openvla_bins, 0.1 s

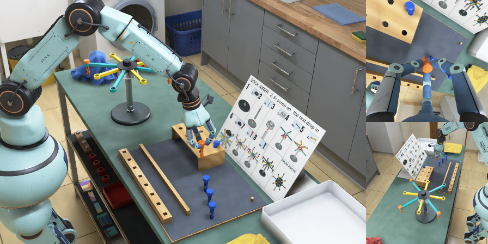R 61 67 1624, 22 80 56, 36 46 -81, 19, tips 0 -17 147, 15 9 146, -15 9 146. Base. Camera 1158, 0 -83 -56

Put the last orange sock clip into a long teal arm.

112 114 135 128 122 125 7 128 128 128 128 128 128 128 128 128 128 128 128
